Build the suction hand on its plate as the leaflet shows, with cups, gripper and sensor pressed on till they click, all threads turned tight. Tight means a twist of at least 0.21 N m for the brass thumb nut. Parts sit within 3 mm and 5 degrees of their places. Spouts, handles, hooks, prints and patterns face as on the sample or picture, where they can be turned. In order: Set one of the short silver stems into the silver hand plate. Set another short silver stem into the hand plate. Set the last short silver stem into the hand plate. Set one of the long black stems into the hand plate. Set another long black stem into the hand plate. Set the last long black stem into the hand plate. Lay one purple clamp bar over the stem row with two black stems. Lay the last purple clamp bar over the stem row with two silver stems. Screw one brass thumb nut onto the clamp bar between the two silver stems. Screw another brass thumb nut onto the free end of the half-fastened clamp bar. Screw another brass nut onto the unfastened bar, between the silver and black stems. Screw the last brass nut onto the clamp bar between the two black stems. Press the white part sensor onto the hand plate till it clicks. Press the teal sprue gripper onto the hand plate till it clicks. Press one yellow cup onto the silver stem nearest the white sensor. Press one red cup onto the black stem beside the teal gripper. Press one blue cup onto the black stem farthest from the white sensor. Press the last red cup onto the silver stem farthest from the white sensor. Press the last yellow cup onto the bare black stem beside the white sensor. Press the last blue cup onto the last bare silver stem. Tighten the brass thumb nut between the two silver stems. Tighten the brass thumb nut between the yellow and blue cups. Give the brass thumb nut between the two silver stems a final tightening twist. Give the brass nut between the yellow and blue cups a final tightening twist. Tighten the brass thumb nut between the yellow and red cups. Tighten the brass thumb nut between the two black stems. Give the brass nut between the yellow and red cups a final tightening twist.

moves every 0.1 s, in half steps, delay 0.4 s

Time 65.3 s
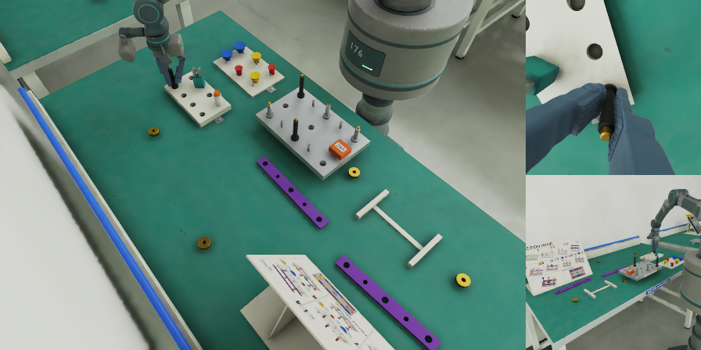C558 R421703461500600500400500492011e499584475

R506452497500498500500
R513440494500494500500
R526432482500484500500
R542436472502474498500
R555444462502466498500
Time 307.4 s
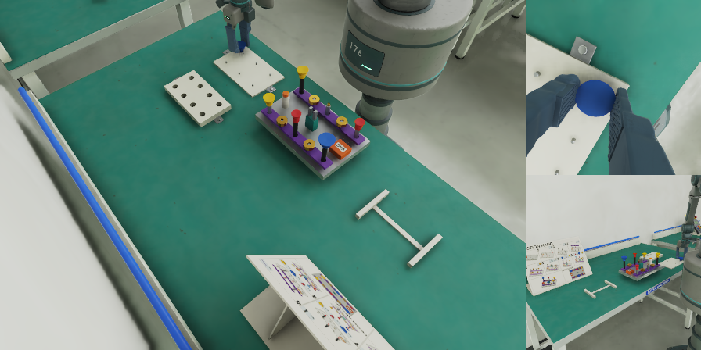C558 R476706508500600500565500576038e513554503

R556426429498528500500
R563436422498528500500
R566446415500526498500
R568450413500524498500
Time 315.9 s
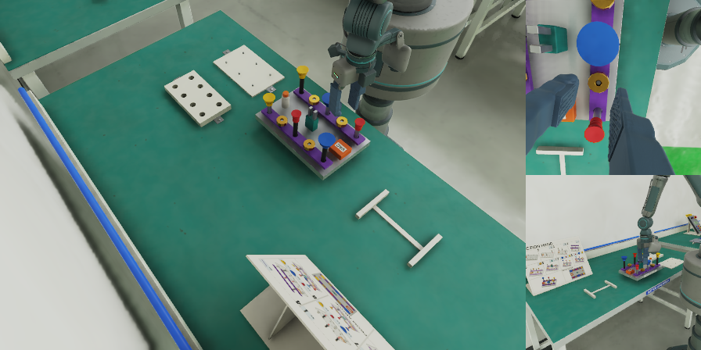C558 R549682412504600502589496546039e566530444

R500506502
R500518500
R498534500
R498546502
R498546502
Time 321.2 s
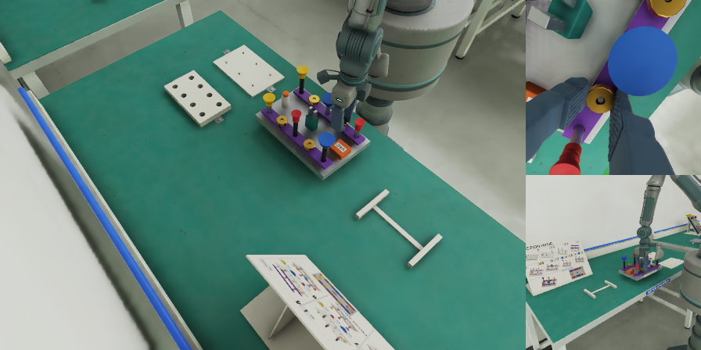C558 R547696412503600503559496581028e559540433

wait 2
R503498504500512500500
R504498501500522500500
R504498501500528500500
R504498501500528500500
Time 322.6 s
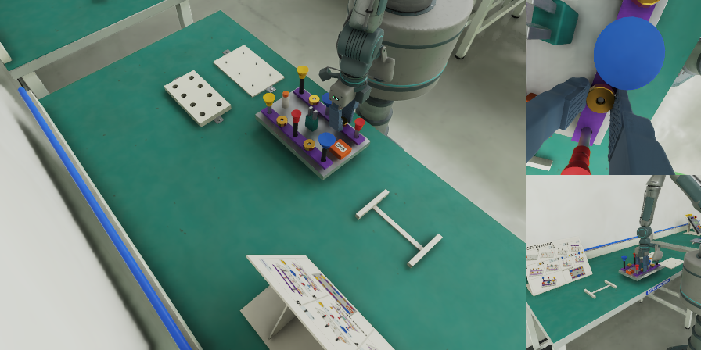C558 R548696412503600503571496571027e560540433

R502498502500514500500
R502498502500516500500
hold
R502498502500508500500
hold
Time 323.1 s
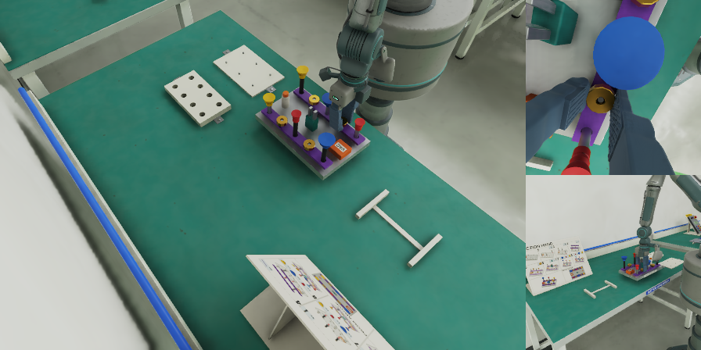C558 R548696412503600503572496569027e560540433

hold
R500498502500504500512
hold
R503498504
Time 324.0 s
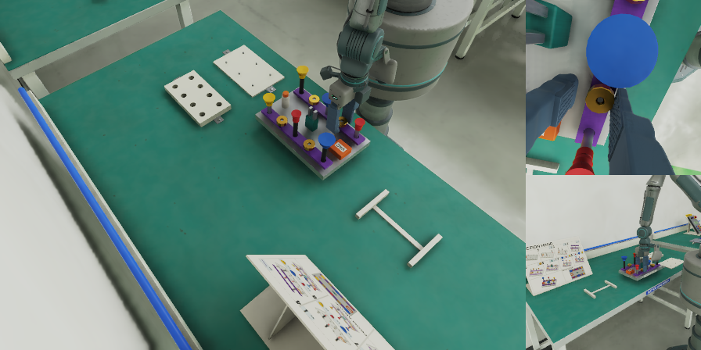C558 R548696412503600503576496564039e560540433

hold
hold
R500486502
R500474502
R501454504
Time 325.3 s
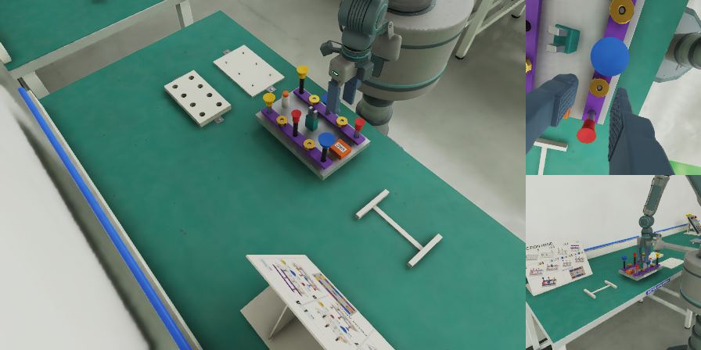C558 R546678415503600502577497563039e565529447

R461534552498502502500
R476532532500502502500
R488524518500502502500
R497512507
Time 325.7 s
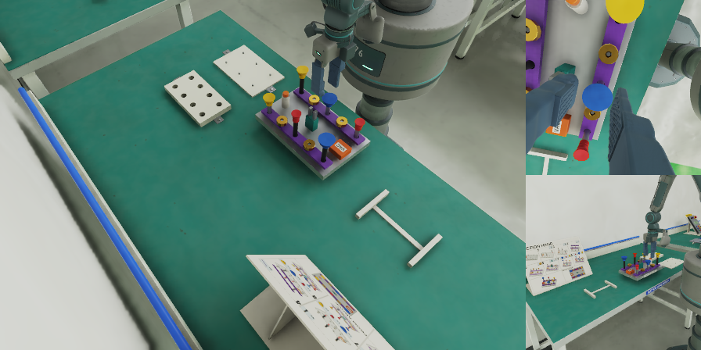C558 R536676427503600501578497563039e563525456

hold
hold
hold
R500508502
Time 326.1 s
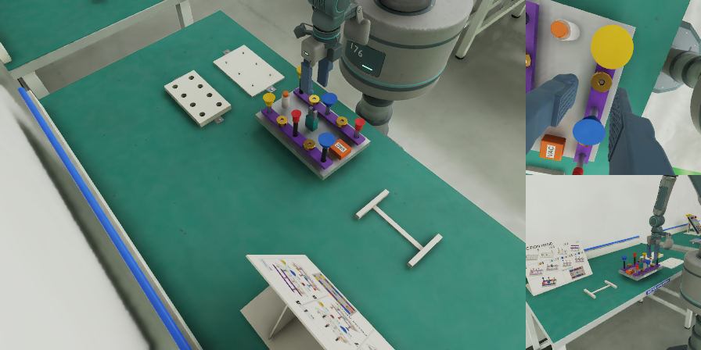C558 R532682433502600501579498562039e555528456

R502518502
R502536502
R502546500
R500546500
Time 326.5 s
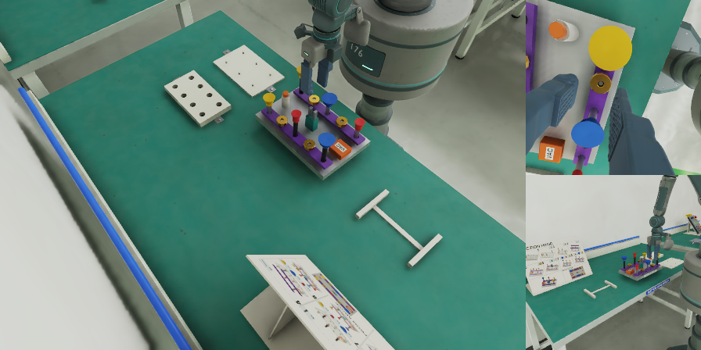C558 R532683433501600501579499562039e555529455

R500538500
R500526500
R498514498
R498504500
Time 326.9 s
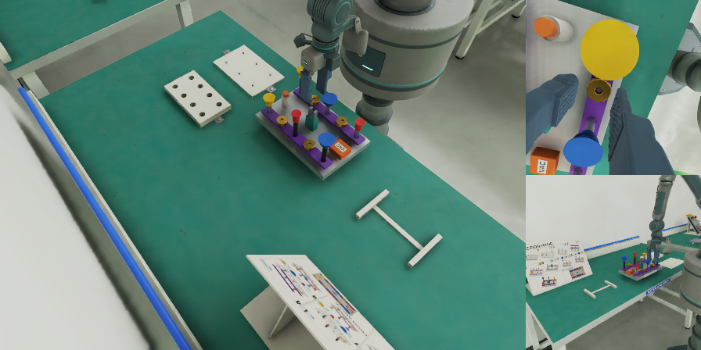C558 R532691433501600501579498562039e550533451

R500500500500500500483
hold
hold
R502498502500504500500
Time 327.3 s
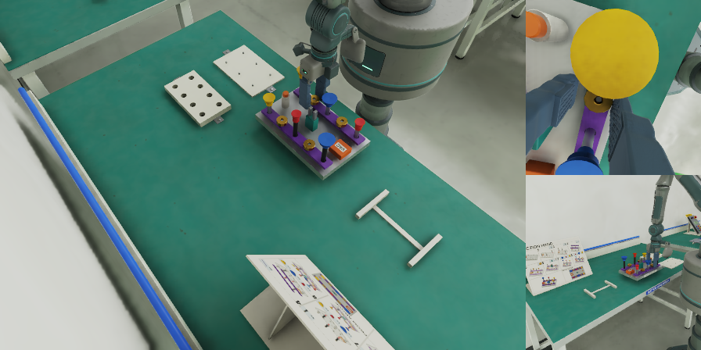C558 R531696433501600501579499562039e546538446

R502498502500508502500
R502498502500510502491
R502498502500510500500
hold
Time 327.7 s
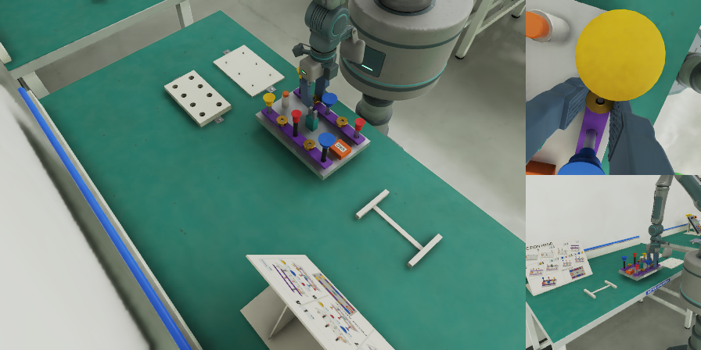C558 R531696432502600501579498562028e545538446

hold
hold
R502498502498510500500
R504498501498518500500
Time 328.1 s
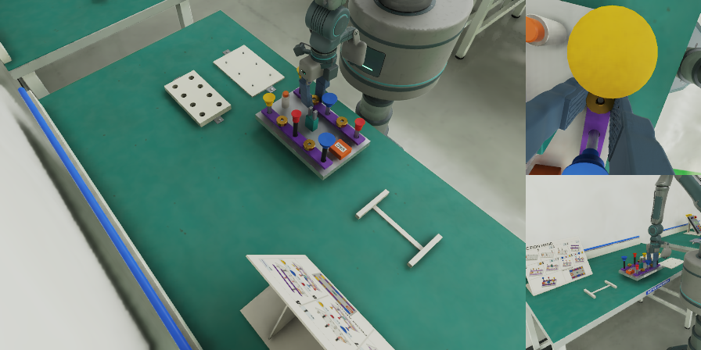C558 R531696432501600501583498556027e546538446

R504498499498524500500
R504498499500524500500
R504498499500524500500
R504498499498522500500
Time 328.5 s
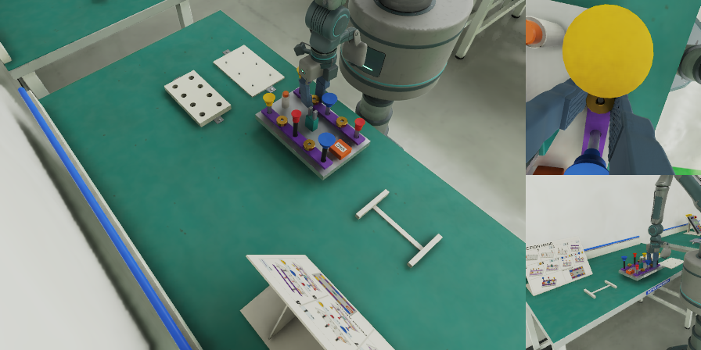C558 R531696432501600501585498553027e546538446

R504498499498522500500
R504498499498522500500
R504498499500524500500
R504498499500522500500
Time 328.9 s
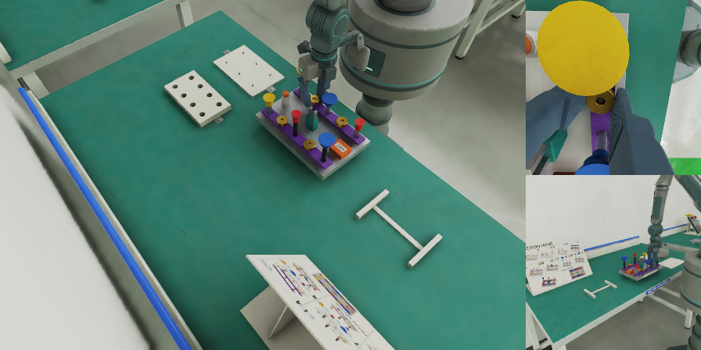C558 R531696431501600501592498538027e546538446

R502498502500514500500
hold
hold
R505496503500500500510
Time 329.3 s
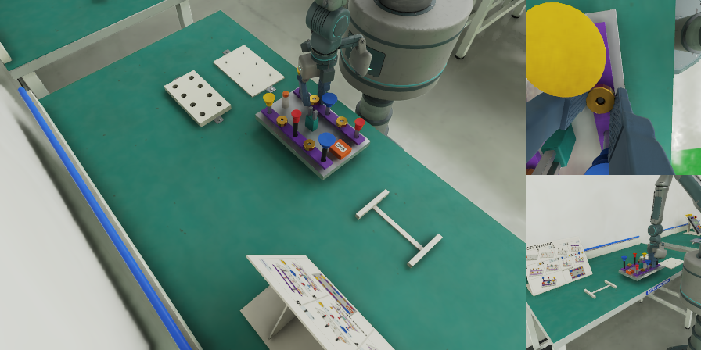C558 R532696431502600501597498523027e546538446

R505496503500496500508
R505496507500472500500
R501498510500444502500
R497498510500426502500
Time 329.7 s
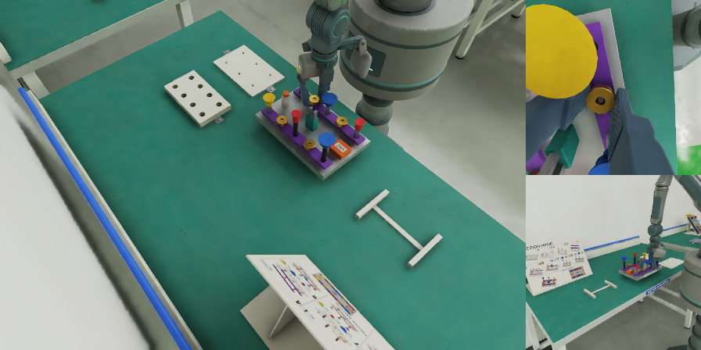C558 R532696431502600501598498519027e546538445

R496498511500424500500
R493498509500424500500
R493498509500430500500
R495498507500454500500
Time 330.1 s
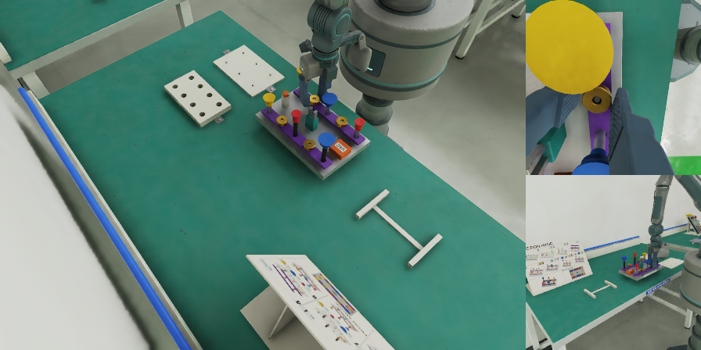C558 R532696432501600501590499543035e546538446

R498498502500482500487
R500498498
R499498496
R500498500500504500500
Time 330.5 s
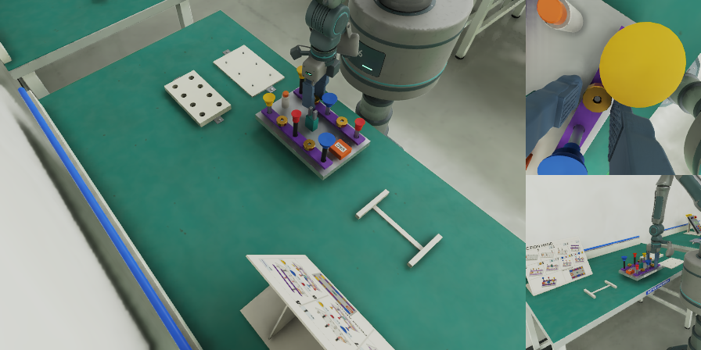C558 R531696434501600501558498581035e545538447

R502498502500508500500
R502498502500510500491
R502498502500510500500
hold
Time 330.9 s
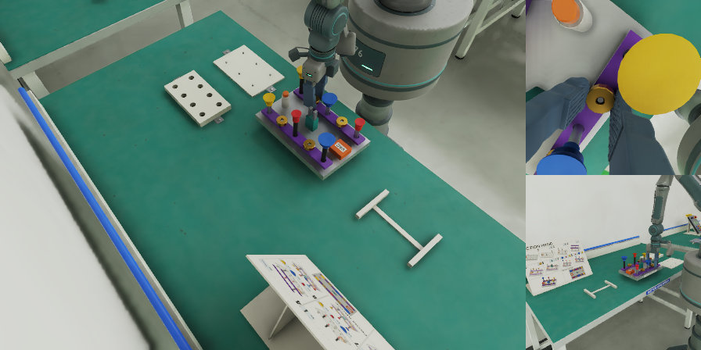C558 R530696433501600501555498583028e545538447

hold
R502498502498512500500
R504498501498522500500
R504498501500526500500
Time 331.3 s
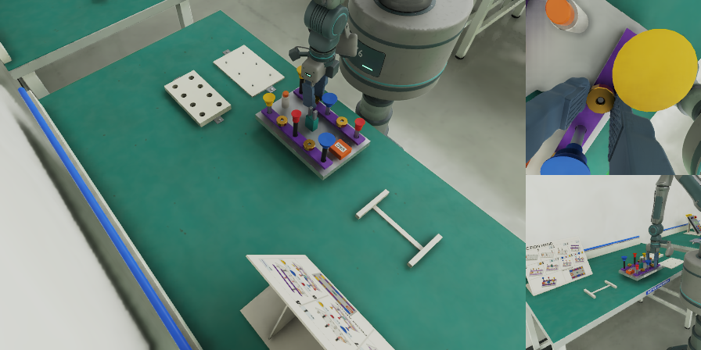C558 R530696433501600502560498580027e545538447

R504498501498526500500
R504498499498526500500
R504498499500526500500
R504498499500526500500
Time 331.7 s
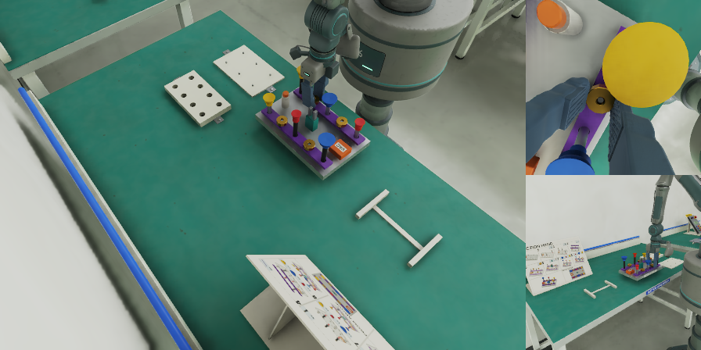C558 R531696433501600501568498574027e545538447

R504498499500528500500
R504498499500528500500
R504498499500526500500
R504498501500520500500
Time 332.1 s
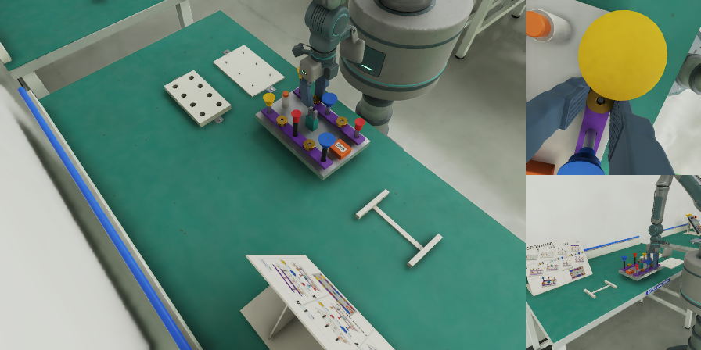C558 R531696432501600501579498561027e546538446

R502498502500514500500
R502498502500510500500
R502498502498510500500
R500498502500498500500
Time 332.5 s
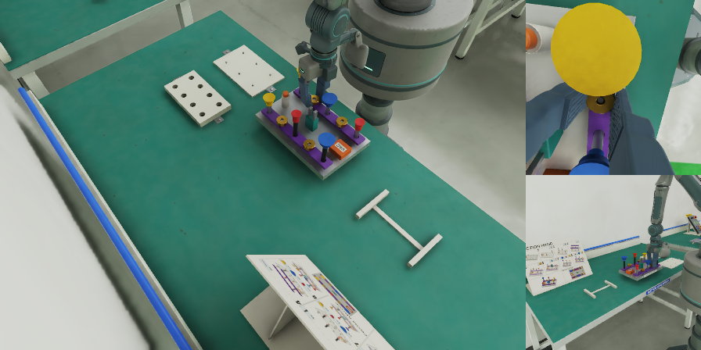C558 R531696432501600501589498546027e546538446

hold
hold
hold
hold
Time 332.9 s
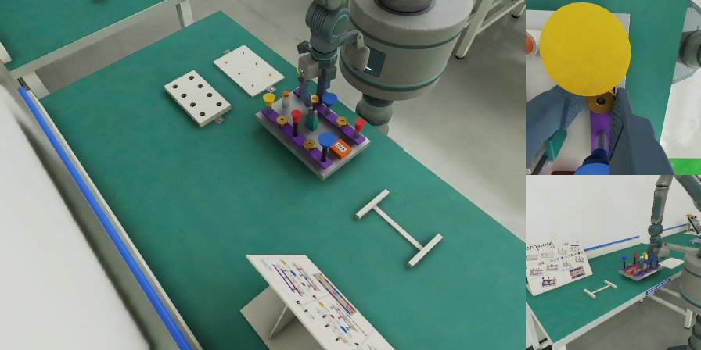C558 R531696432502600501591498541027e546538446

R502498502500504500500
R502498502500508500500
R502498500500512500500
R502498500500514500500
hold
R502498502500506500500
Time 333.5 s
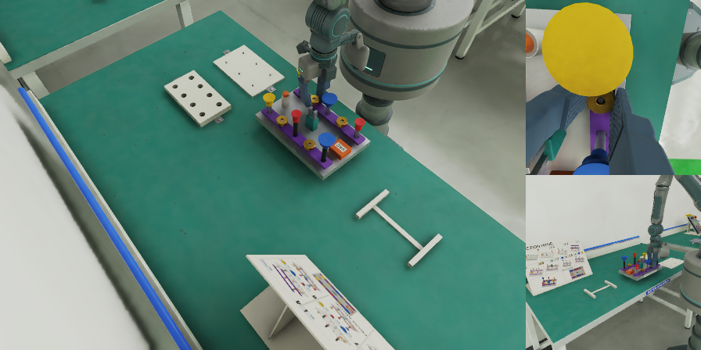C558 R531696432502600501591498542027e546538446

hold
hold
R502498502500502500512
hold
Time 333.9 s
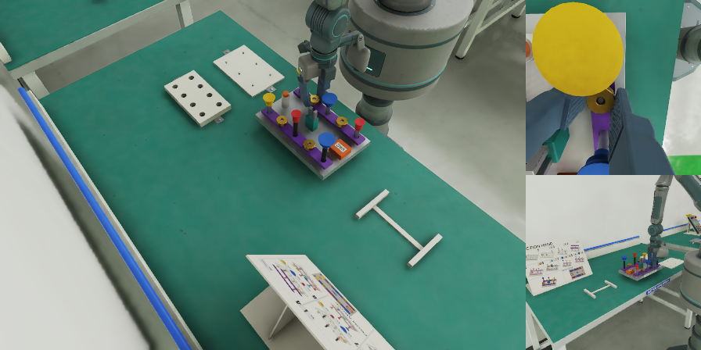C558 R531696431502600501593498536027e546538446

hold
R502498502
hold
R502498502
R504498501
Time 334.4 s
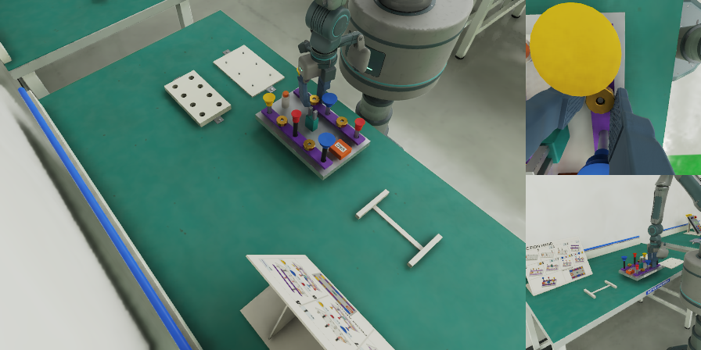C558 R532696432502600501593498535038e546538446

hold
hold
hold
R500488502
R500474502
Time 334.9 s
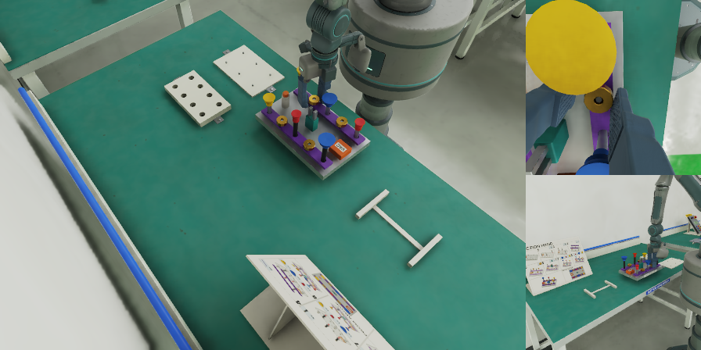C558 R532696432502600501594498535039e546538446

R502454502
R504436501
R507416495500496500500
R511408490500490500500
R518418483500484500500
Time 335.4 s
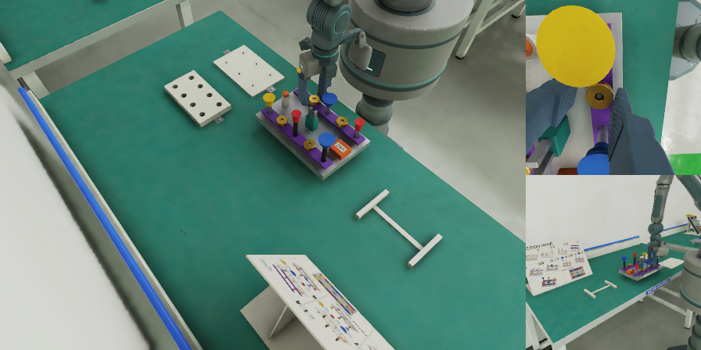C558 R532693432502600501594498535039e547537447

R525438476502480498500
R533464465502476498500
R538488458502474498500
R547518451502472498500
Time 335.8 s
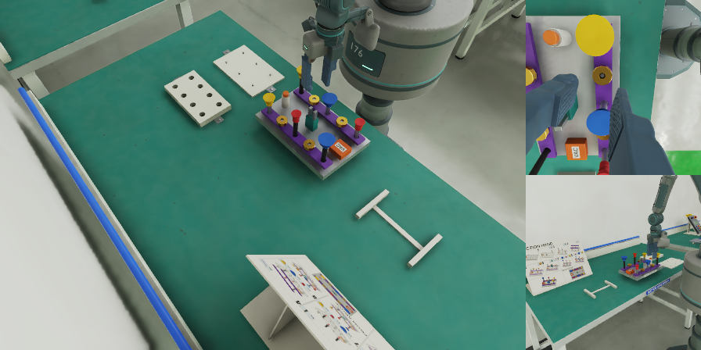C558 R534676430501600501592499539039e558526457

R551540448502470498500
R546550455500472498500
R534546467500474498500
R522536483500482498500
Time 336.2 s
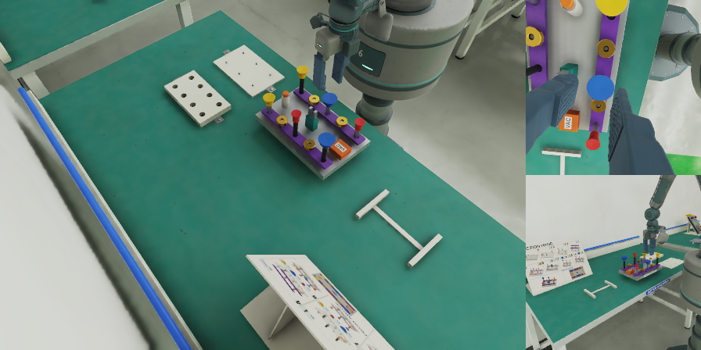C558 R540671423502600502584497554039e567523459

R513524492498488498500
R506510497
R500502502
hold
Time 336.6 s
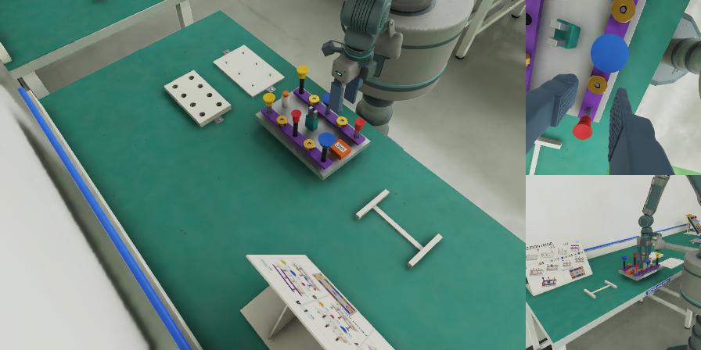C558 R548680414503600504572495569039e567528447

hold
R500498502500500500500
R500502502
R500510502
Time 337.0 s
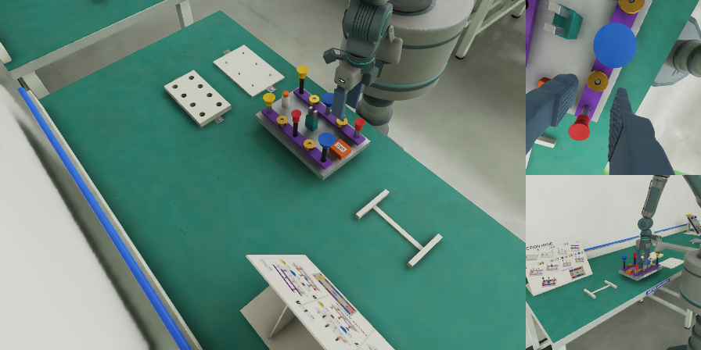C558 R549683413503600503570496571039e566531443

R498524500
R498540500
R498548500
R498544500
R498530500
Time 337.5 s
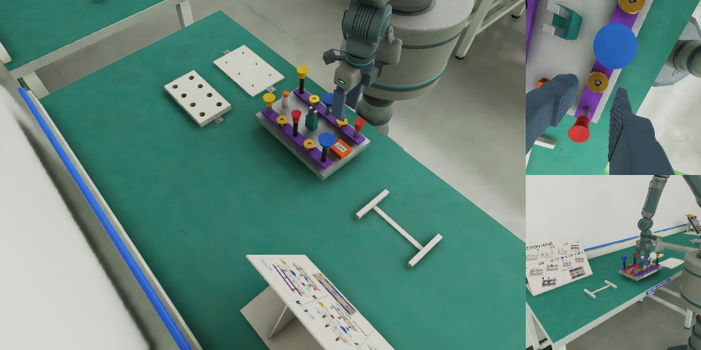C558 R549684413503600503570495571039e565531442

R498518500
R498508500
hold
R500500502500500500483
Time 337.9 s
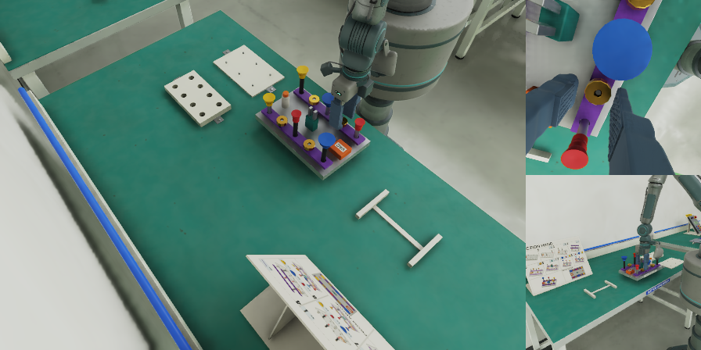C558 R548693412503600504570495571039e561538435

R500498502500502500500
R500498502500504500500
R500496502500506500500
R502498502500508500500
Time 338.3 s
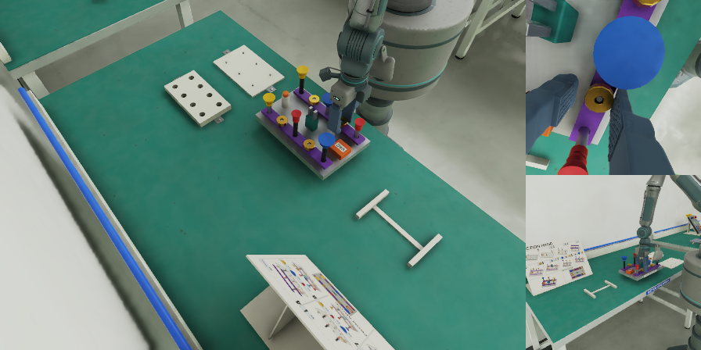C558 R548696412503600503570495571039e560540433

R502498502500510500500
R502498502500508500500
R503496504500506500490
hold
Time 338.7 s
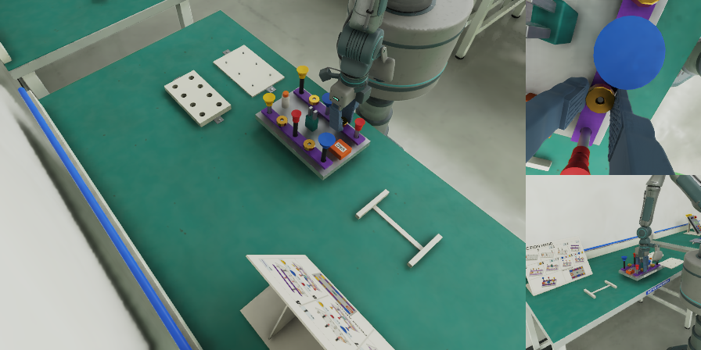C558 R548696412503600503572495570028e560540433

hold
hold
hold
hold
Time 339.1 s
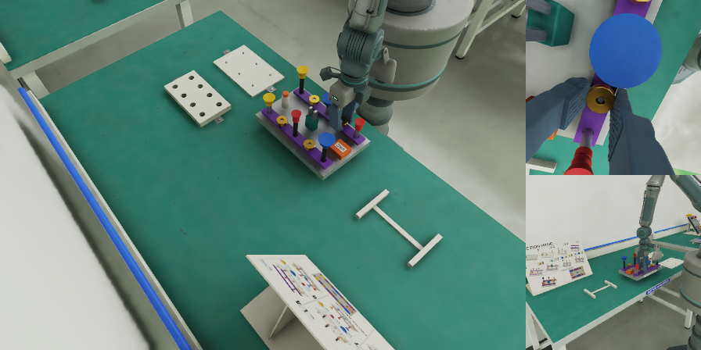C558 R548696412503600503575495566028e560540433

R503496504500510500500
R502496502500520500500
R504496501500526500500
R501498504500492500500
hold
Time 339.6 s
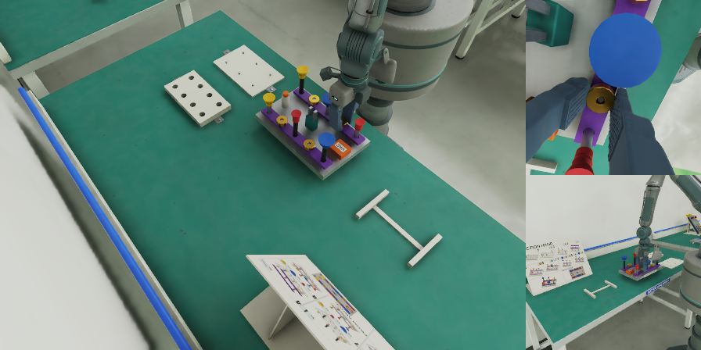C558 R548696412503600503575495566027e560540433

hold
hold
hold
R500498502500504500500
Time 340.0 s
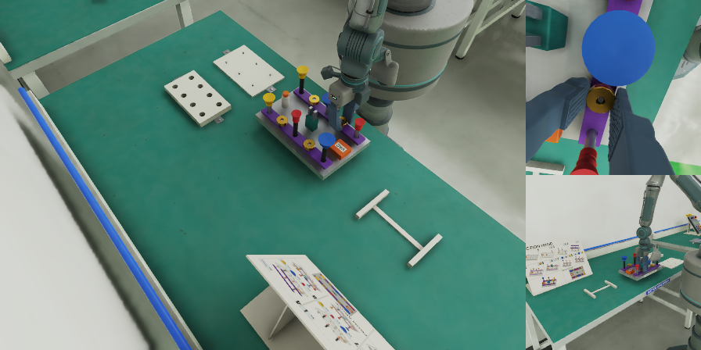C558 R548696411503600503577495563027e560540433

R502498502500508500500
R502498502500514500500
R502498502500514500500
R502498502500512500500
hold
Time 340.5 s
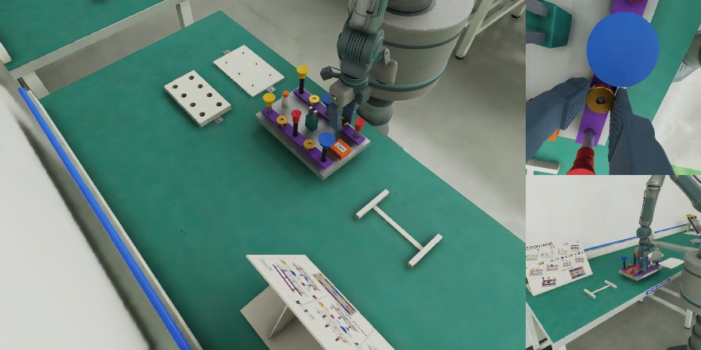C558 R548696411503600503577495564027e560540433

hold
R500498502500502500512
hold
R503498504
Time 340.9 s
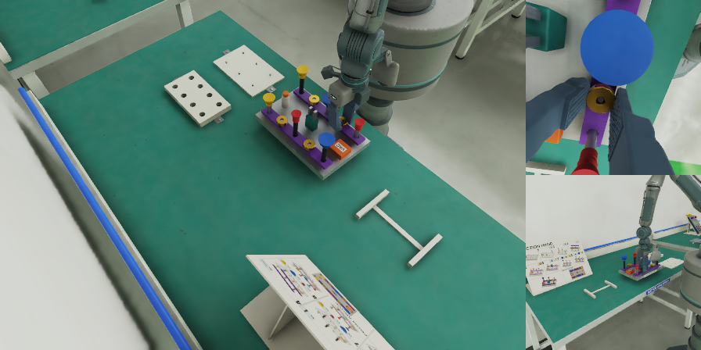C558 R548696411503600503581495559027e560540433

hold
hold
hold
R503496504
hold
